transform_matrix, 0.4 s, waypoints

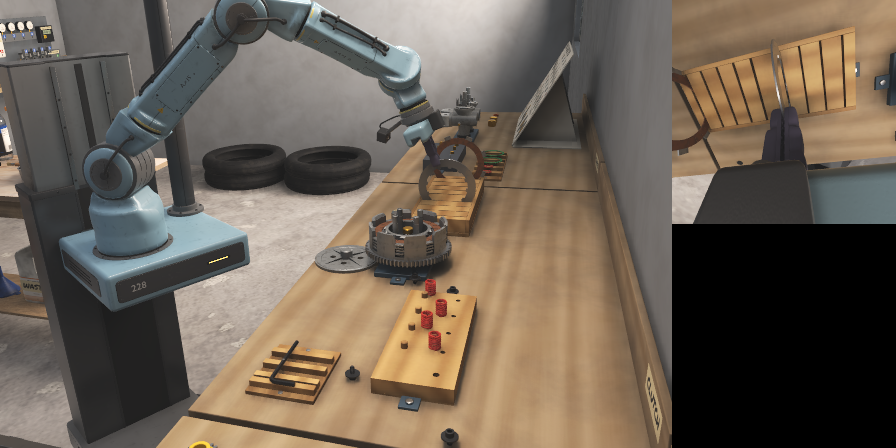R 471 504 124, 32 20 -92, 53 -85 0, 1. Base. Camera 1305 -438 460, -73 59 -35, 64 77 -5
matrix: 0.786 0.527 0.322 0.471 0.486 -0.850 0.204 0.504 0.381 -0.004 -0.924 0.124; gripper: 0.001
base: 0.000 0.000 0.000

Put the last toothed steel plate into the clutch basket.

matrix: 0.773 0.534 0.342 0.472 0.503 -0.845 0.181 0.500 0.386 0.032 -0.922 0.173; gripper: 0.000
